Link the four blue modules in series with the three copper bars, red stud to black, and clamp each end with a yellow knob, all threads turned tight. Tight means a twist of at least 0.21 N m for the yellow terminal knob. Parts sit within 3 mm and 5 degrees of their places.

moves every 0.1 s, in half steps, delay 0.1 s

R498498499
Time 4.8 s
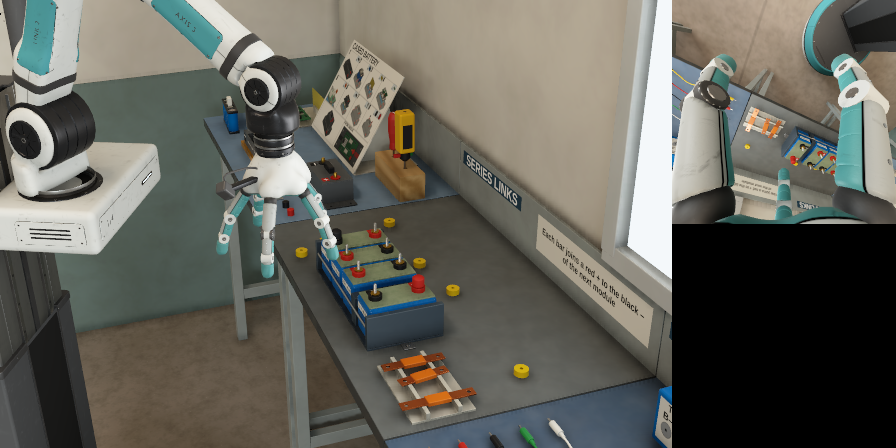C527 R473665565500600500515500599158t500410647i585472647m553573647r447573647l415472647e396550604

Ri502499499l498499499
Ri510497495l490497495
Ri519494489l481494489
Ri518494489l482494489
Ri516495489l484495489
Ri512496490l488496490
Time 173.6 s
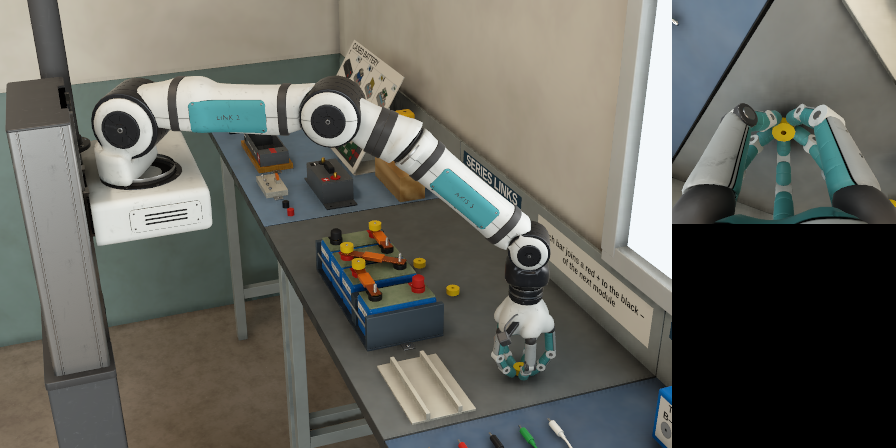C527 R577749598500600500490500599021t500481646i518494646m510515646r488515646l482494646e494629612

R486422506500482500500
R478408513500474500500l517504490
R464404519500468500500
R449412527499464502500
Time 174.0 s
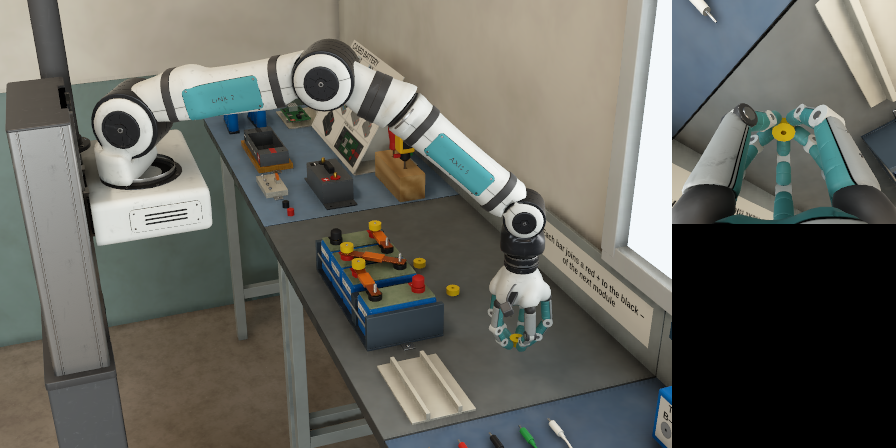C527 R574733600501600500474501597021t500481646i518494646m510515646r488515646l482494646e491613613

R434424536499462502500
R424442541499462502500
R415458545499462502500
R410472548499462502500
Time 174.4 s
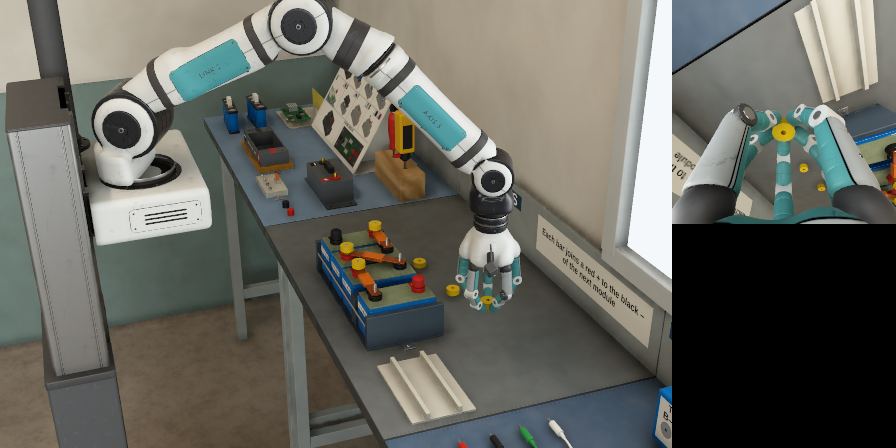C527 R559718608501600499449501586021t500481646i518494646m510515646r488515646l482494646e483591617

R408484549502462501500i484507490m490485490r512487491
R408492549502462501500
R408496549499464502500
R408500549499464502500
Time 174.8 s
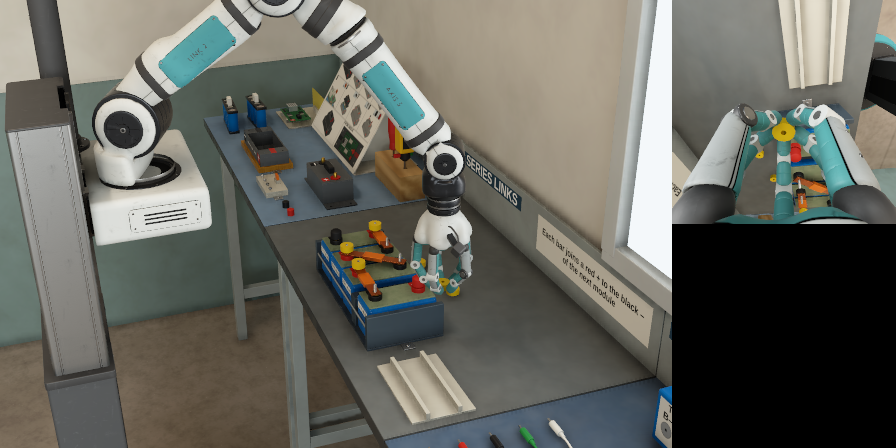C527 R540715618501600500426501568021t500481646i518494646m510515646r489515646l482494646e473577622

R406502549499462502500
R408504547502462501500
R416508543502464501500
R430510535500466500500
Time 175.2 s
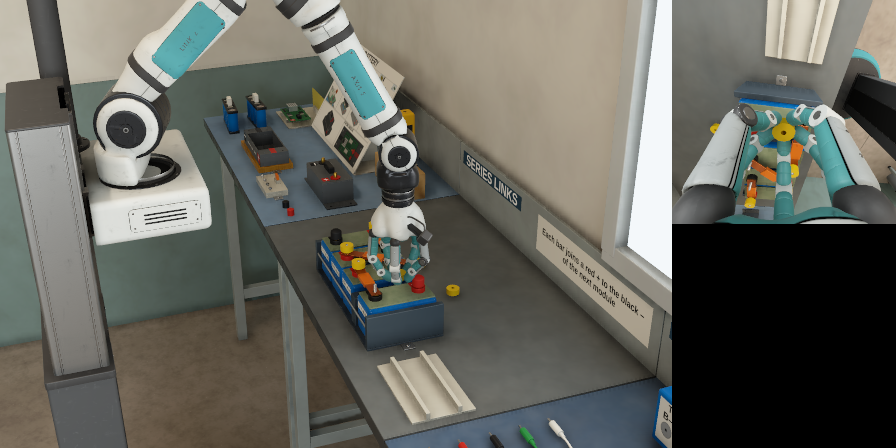C527 R520716629501600500411501545021t500481646i518494646m510515646r489515646l482494646e465568627

R452510524499470502500
R473510513501478502500
R486510505502486501500
R494506500500492500500
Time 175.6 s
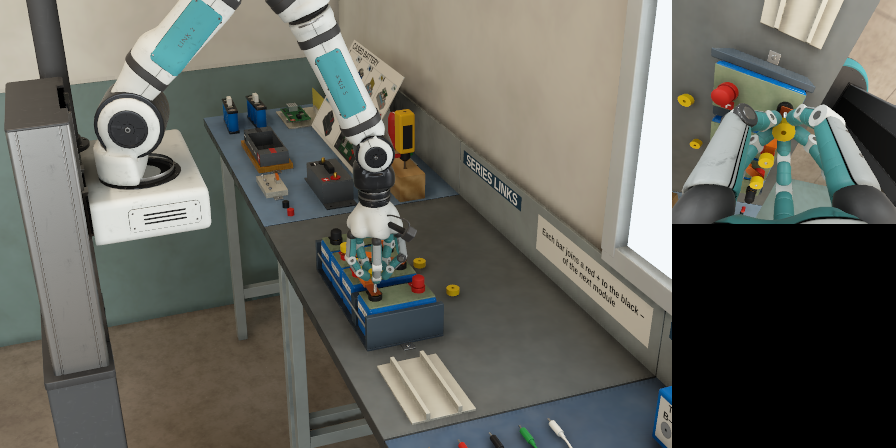C527 R511719634500600500403500526021t500481646i518494646m510515646r489515646l482494646e463566630

hold
hold
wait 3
R499498498
R499498496
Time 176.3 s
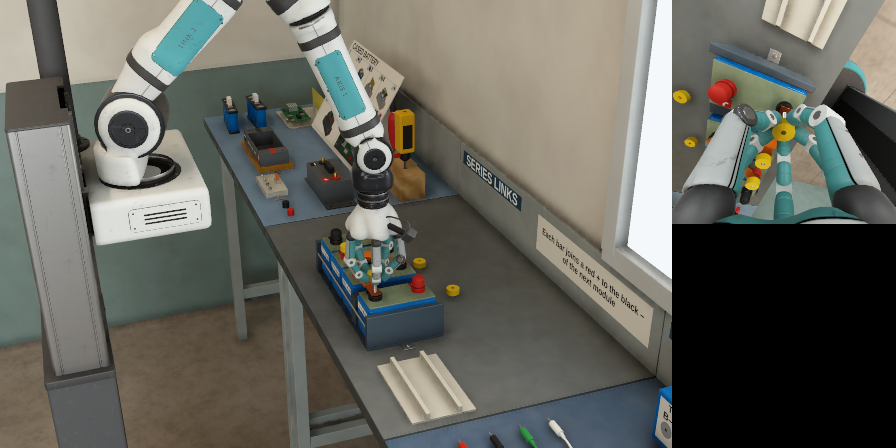C527 R511719634500600499403500524021t500481646i518494646m510515646r489515646l482494646e463567631

hold
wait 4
Ri484508490l517503490
hold
hold
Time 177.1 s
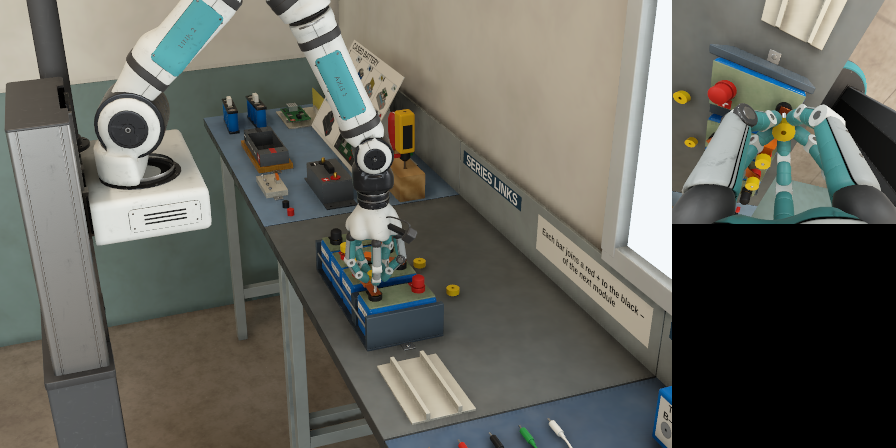C527 R511719634500600499403500524021t500481646i518494646m510515646r489515646l482494646e463567631

R501502498
R501504496502500501500
R501506496
R499508498
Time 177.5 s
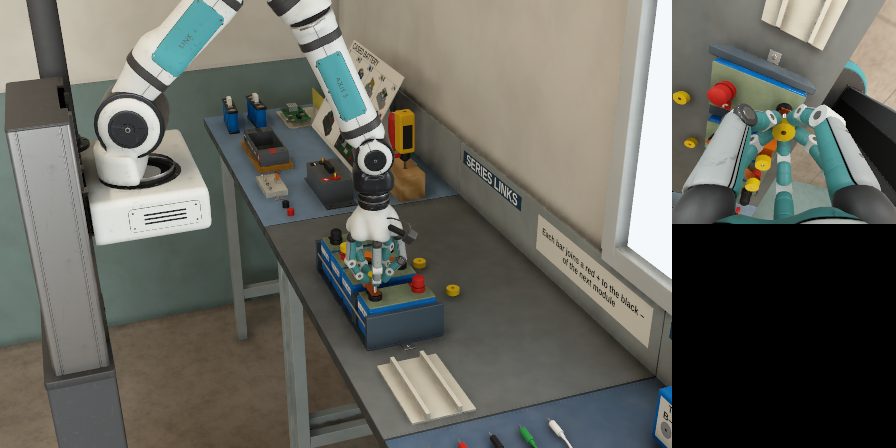C527 R511720634500600500403500524021t500481646i518494646m510515646r489515646l482494646e464567630

R498508499
R498508499
R498508499
R499508498
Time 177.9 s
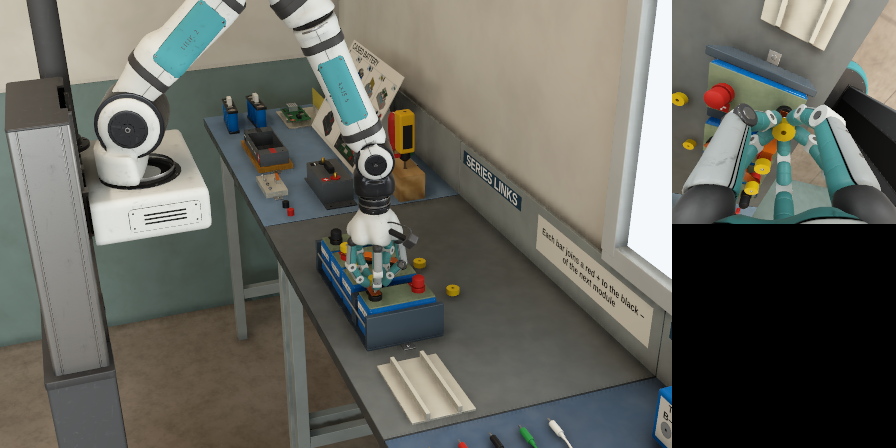C527 R511722634500600500403500524021t500481646i518494646m510515646r489515646l482494646e465569630

R499508498
R498508499
R498506499
hold
